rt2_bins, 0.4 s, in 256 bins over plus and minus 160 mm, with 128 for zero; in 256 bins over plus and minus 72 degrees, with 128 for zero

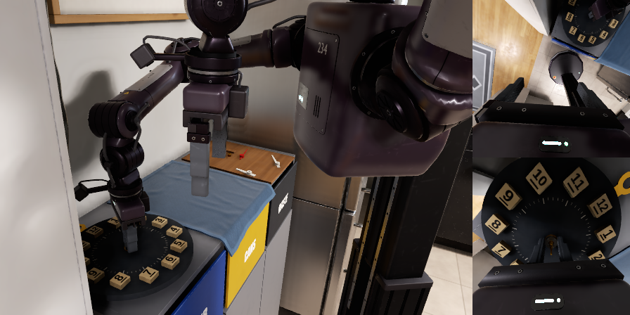R 486 -63 50, 0 0 -100, 38 -93 0, 25. L 329 160 342, 0 0 -100, -28 -96 0, 110. Base. Camera 365 605 553, -14 -90 -40, -99 14 5

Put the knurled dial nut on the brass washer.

0 128 128 128 128 127 97 222 128 128 128 128 128 128 0 128 128 128
